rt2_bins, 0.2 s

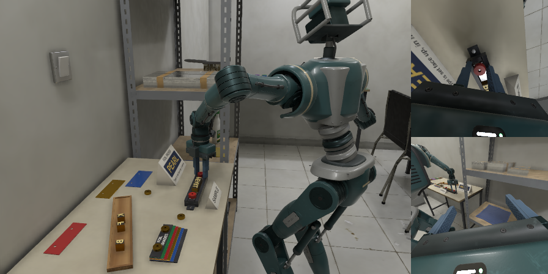R 331 -311 286, 30 95 -7, 93 -28 26, 110. L 254 441 35, 0 0 -100, -100 -7 0, 34. Base. Camera -564 1155 534, 71 -64 -31, -67 -74 -1

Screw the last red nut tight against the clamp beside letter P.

0 128 128 128 128 128 128 0 128 128 128 128 128 209 177 128 128 128
